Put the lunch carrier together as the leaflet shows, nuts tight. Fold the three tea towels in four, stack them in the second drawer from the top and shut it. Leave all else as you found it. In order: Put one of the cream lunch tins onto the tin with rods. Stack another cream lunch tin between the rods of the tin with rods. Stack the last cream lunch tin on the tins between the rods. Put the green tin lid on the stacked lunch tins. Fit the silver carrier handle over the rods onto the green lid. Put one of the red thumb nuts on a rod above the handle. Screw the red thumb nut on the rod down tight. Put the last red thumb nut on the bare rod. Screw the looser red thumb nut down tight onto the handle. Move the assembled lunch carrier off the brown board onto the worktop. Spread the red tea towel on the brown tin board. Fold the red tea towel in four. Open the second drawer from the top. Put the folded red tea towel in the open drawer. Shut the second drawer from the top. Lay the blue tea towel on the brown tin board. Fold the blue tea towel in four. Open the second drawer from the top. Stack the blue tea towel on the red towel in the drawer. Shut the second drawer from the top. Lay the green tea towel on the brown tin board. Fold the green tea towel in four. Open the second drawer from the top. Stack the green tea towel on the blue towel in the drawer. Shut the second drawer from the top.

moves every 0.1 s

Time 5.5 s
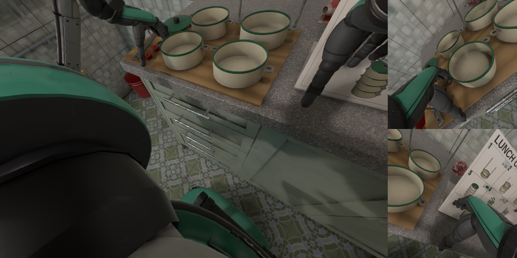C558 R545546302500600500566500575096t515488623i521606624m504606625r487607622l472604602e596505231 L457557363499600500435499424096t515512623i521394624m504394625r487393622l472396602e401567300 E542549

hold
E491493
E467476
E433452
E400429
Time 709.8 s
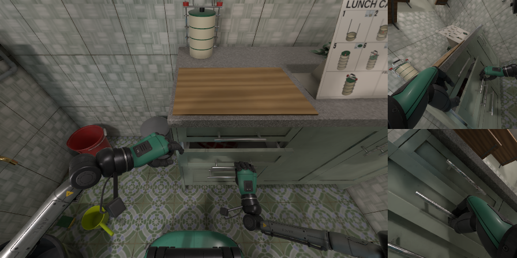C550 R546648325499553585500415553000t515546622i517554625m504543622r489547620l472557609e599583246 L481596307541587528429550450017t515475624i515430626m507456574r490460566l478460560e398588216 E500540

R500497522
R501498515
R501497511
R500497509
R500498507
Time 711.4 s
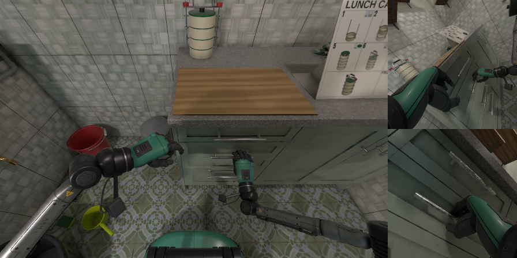C550 R546648336500553585500415553012t515532624i521560625m504558624r487560621l473563609e597584250 L481596308541587528429550450017t515475624i515430626m507456574r490460566l478460560e398588216 E500540

Rt500499500i500503500m500505501r500503501l500503500
Rt500496500i500506500m500507500r500506500l500506500
Rm500506500r500506500
hold
hold
hold
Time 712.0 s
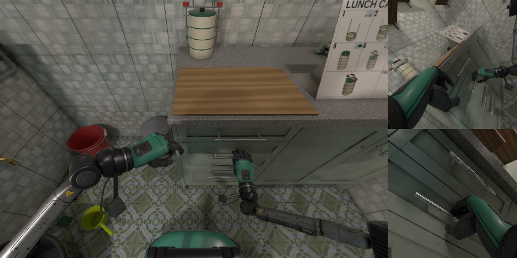C550 R546648336500553585500415553023t515528624i521566625m504566625r487567621l473569609e597584250 L481596308541587528429550450017t515475624i515430626m507456574r490460566l478460560e398588216 E500540

Rt500497500i500502500m500502500r500502500l500502500
Rt500494500i500506500m500506500r500506500l500506500
Rt500494500
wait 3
Rt500498500i500502500m500502500r500502500l500502500
hold
Rt500498500i500502500l500502500
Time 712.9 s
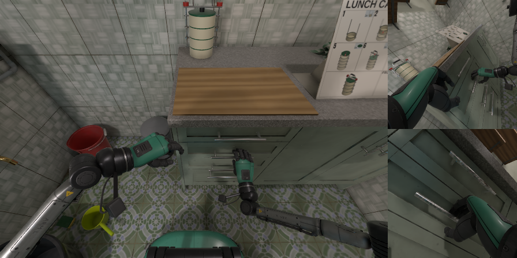C550 R546648336500553585500415553038t515520624i521574626m504574625r487575621l473576609e597584250 L481596308541587528429550450017t515475624i515430626m507456574r490460566l478460560e398588216 E500540

hold
hold
R500498498
R500497496
R501494491
R501492487e509494498
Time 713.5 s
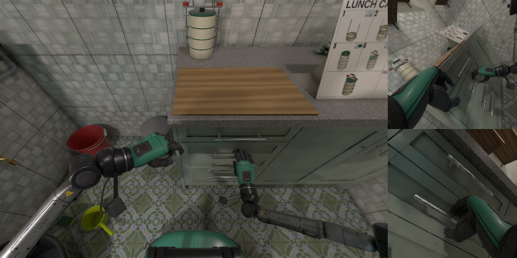C550 R546646333500553585500415553039t515520624i521574626m504574625r487575621l473577609e598583249 L481596307541587528429550450017t515475624i515430626m507456574r490460566l478460560e398588216 E500540

R500490484
R500489483
R502488480
R504488477501499500500t501501500i500499500r500499500l500499500
R508487472503497500500m500499500
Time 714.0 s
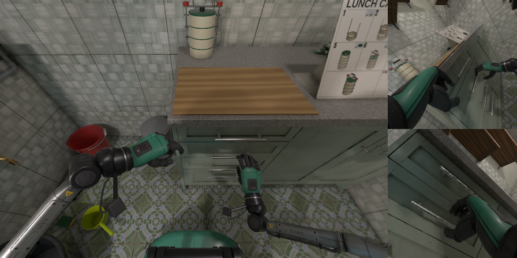C550 R547640322499552585499415552039t515520624i521574626m504574625r487574621l473576609e604579245 L481596307541587528429550450017t515475624i515430626m507456574r490460566l478460560e398588216 E500540

R511487467504495500500m500501500r500498500l500498500
R512487469504495501500t500504500i500497500m500499500l500499500
R510489473504496501500t500501500i500499500m500499500
R507493481503497500500t500503500i500498500
R504496488t500499500i500501500
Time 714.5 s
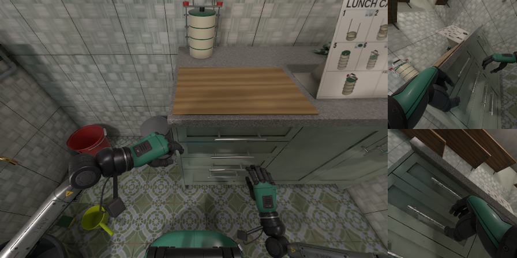C550 R552634309493547588496412547035t515522624i521572626m504573625r487573621l473575609e611572239 L481596307541587528429550450017t515475624i515430626m507456574r490460566l478460560e398588216 E500540

R501498495501499500500
hold
hold
hold
R500497501 L500497500e505501498
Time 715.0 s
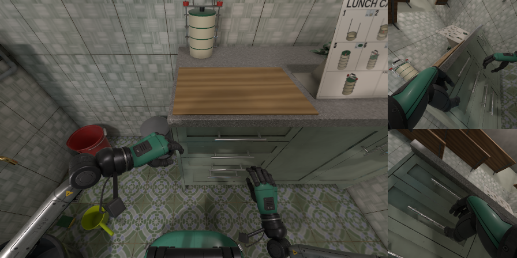C550 R552634307492547588496412547036t515522624i521573626m504573625r487573621l473575609e612571238 L481596307541587528429550450017t515475624i515430626m507456574r490460566l478460560e398588216 E500540

R500492501e500493494 L500491500501500500500e515501493
R501484501e499487488 L500484500e521498490
R500478499e499482485 L500478499501500500500e522492491
R500473499501500500500e499479485 L500474499e520489494
R500474500e499479487 L499473500e517487497
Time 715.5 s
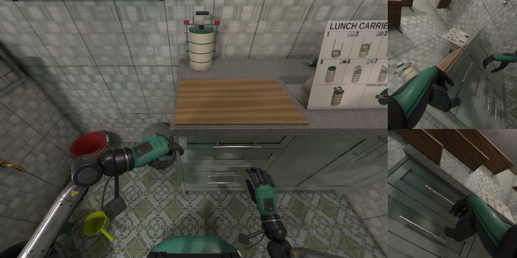C547 R552633312492546589496411546036t515522624i521573626m504573625r487573621l473575609e612574237 L481595312541586530429551451017t515475624i515430626m507456574r490460566l478460560e408596217 E500540

R500477500e499480490 L499477501e513485498
R500480500e498481491 L500480501e510483497
R500481500e497482492 L500481500e509482497
R500480500e498481492 L500479499e509482497
R500480499e498481492 L500480500e508482498
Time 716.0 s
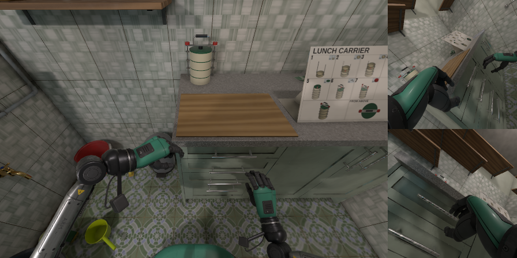C545 R552635317492546589496411546036t515522624i521573626m504573625r487573621l473575609e611577237 L481597317541586529429551451017t515475624i515430626m507456574r490460566l478460560e414600221 E500540

R500480499499500500500e498481492 L500481500e508482498
R500481500e498482492 L500481500e508482498
R500481500e497483492 L500481500e509482498
R500484499e496484491 L500484500e509482497
R500489499e494488492 L500489500e509483495
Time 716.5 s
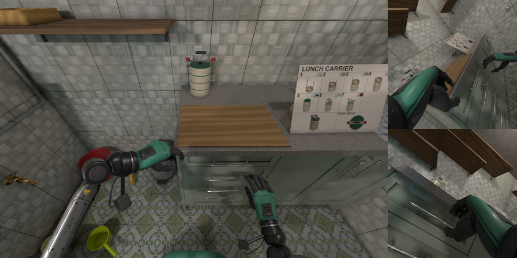C543 R552637320492547588496411546036t515522624i521573626m504573625r487573621l473575609e610579236 L481599320541586529429550451017t515475624i515430626m507456574r490460566l478460560e418602223 E500540

Re495495494 L500496500499500500500e508492497
hold
hold
hold
hold
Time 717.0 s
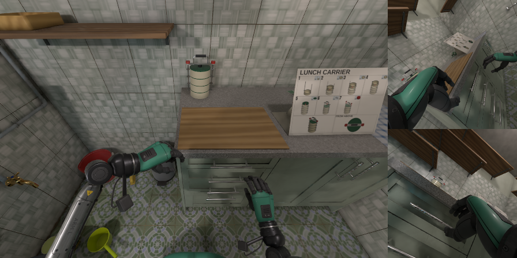C542 R552639321492547588496412546036t515522624i521573626m504573625r487573621l473575609e608580235 L481601321541587528429550450017t515475624i515430626m507456574r490460566l478460560e420602223 E500540

hold
Rt500496501i500505501m500496498r500499500
Rt500486502i498516502m500483487r501489495l501494499
Rt500475501i496523501m501472467r502471476l503478490
Rt500472498i495527497m502477458r503468456l507464469
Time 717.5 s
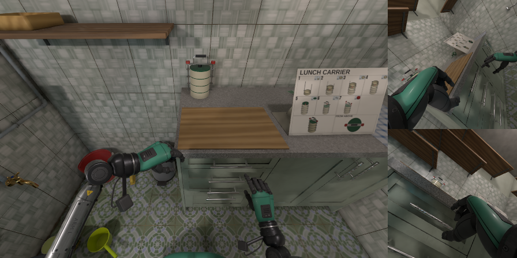C542 R552639321492547588496412546052t515504626i518592627m505549603r488551607l475560604e608580235 L481601321541587528429550450017t515475624i515430626m507456574r490460566l478460560e420602223 E500540

Rt500479497i496518496m502488464r502481457l505472458
Rr501494471l503486465
Rm500500492r500500489
hold
Rm500500499r500500498l501500498
